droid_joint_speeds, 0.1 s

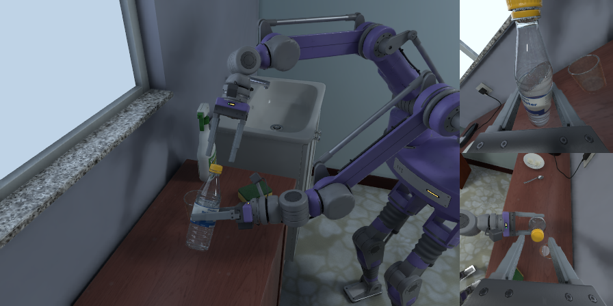R joints -3 41 80 25 57 120, 727 -50 253, 42 38 -82, 79 -61 12, 50. L joints -6 55 123 81 19 61, 808 4 121, 89 -43 -16, -44 -70 -56, 55. Torso joints 299. Camera 939 615 728, -28 -78 -56, -94 35 -2

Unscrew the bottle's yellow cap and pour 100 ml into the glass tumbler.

[-0.03, 0.14, 0.04, -0.02, -0.01, 0.03, 0.37, 0.00, -0.01, 0.00, 0.01, 0.00, -0.01, 0.39, 0.000]
